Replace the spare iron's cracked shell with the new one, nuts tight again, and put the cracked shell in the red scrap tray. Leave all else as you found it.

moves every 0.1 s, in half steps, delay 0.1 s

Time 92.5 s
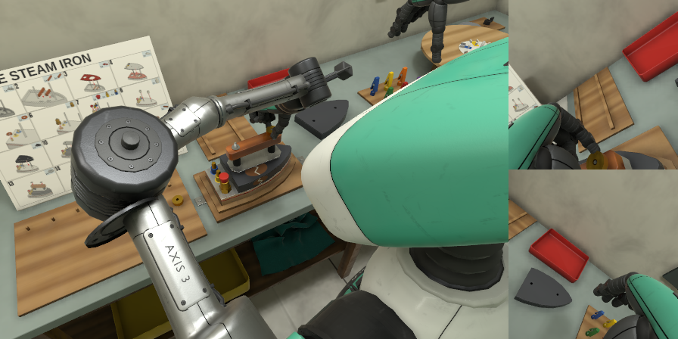C548 R581590413500600500453500588096t515488623i521606624m504606625r487607622l472604602e655592362 L510629393497600504556505418007t508468623i516437625m507455563r490457556l478458551e468566308

L498498499500496500500
L498498499500494500500
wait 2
L501498498500496500500
hold
L501498498500496500500
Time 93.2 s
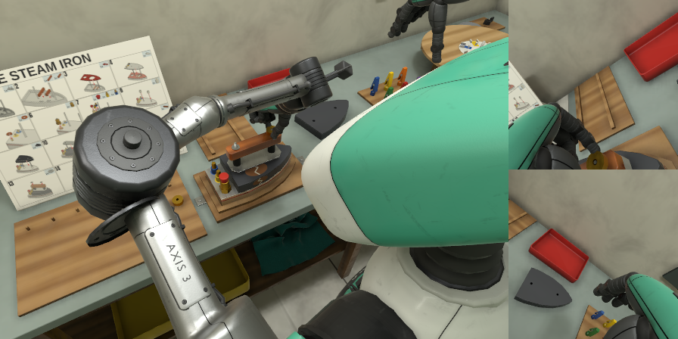C548 R581590413500600500453500588096t515488623i521606624m504606625r487607622l472604602e655592362 L510629393497600504558505419007t508468623i516437625m507455563r490457556l478458551e469566308

hold
L500498500500496500500
hold
L499498497500494500500
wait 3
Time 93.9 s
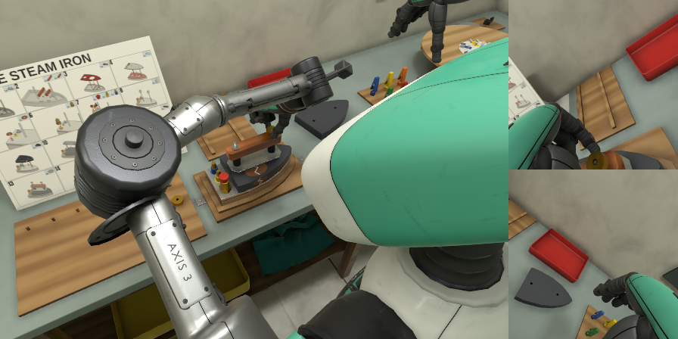C548 R581590413500600500453500588096t515488623i521606624m504606625r487607622l472604602e655592362 L510629393496600504559505420007t508468623i516437625m507455563r490457556l478458551e469565308

L500498500500496500500
hold
L501498498500496500500
hold
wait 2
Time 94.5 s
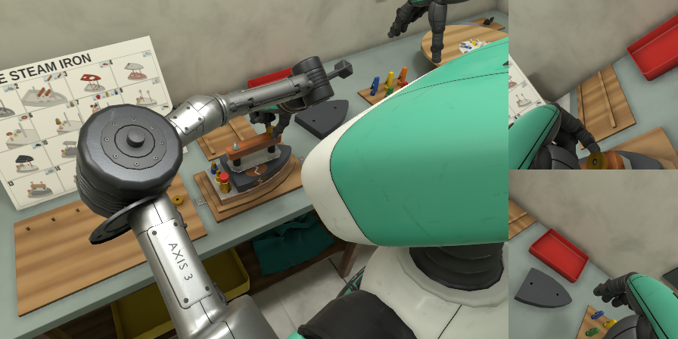C548 R581590413500600500453500588096t515488623i521606624m504606625r487607622l472604602e655592362 L510629393496600504560505420007t508468623i516437625m507455563r490457556l478458551e469566308

L498498499500496500500
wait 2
L501498498500496500500
hold
L500498500500496500500
L501498498500496500500
hold
L500498500500496500500
hold
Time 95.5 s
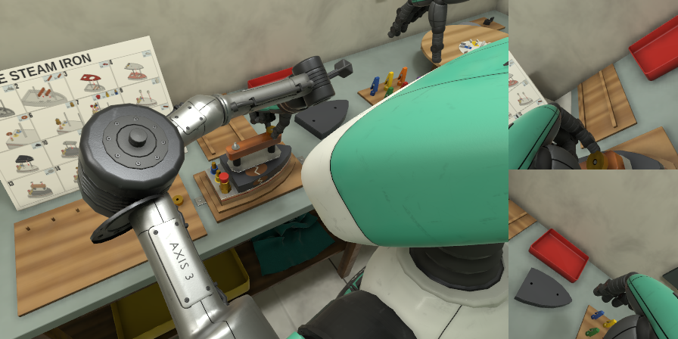C548 R581590413500600500453500588096t515488623i521606624m504606625r487607622l472604602e655592362 L510629393496600504562505421007t508468623i516437625m507455563r490457556l478458551e470566309

L501498498500496500500
hold
L501498498500496500500
hold
L500498500500496500500
hold
L501498498500496500500
